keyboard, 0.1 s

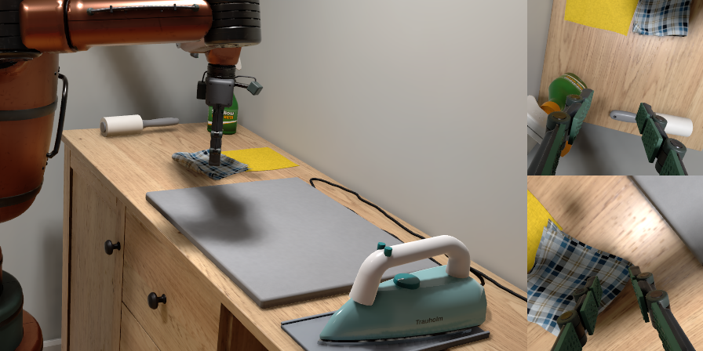R -59 554 1743, 0 100 0, 3 0 -100, 38. L -110 364 2018, 0 100 0, -86 0 -51, 58. Camera 1431, 3 32 95, 100 -10 0

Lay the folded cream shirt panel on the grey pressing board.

R> f8 s1
